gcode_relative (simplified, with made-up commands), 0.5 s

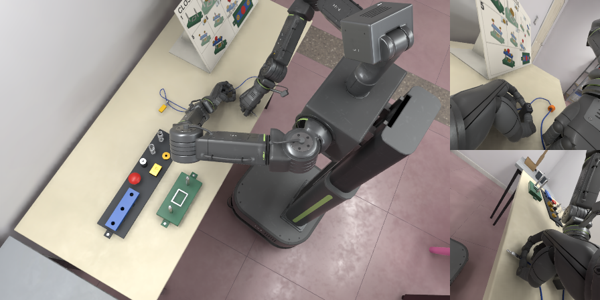R 314 16 -2, 0 0 -100, 22 98 0, 0, tips 16 33 91, 19 43 92, 6 37 60, -8 34 54, -18 33 48. L 398 0 28, -59 -70 -40, -78 63 5, 7, tips 15 -25 91, 15 -51 92, 5 -38 52, -9 -36 47, -18 -35 43. Base. Camera 80 643 1292, 15 -32 -94, -79 -60 8

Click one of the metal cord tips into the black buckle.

T1 G91 G1 X0.0 Y0.0 Z0.0 A0.0 B0.0 C0.0 S0.3
T1 M100 (thumb) -0.5 -2.8 1.2
T1 M100 (index) -1.0 2.2 1.0
T1 M100 (middle) 0.0 0.1 -2.6
T1 M100 (ring) 0.0 -0.1 -2.4
T1 M100 (little) 0.2 1.1 -2.0
T2 G91 G1 X0.0 Y0.0 Z0.0 A0.0 B0.0 C0.0 S0.0
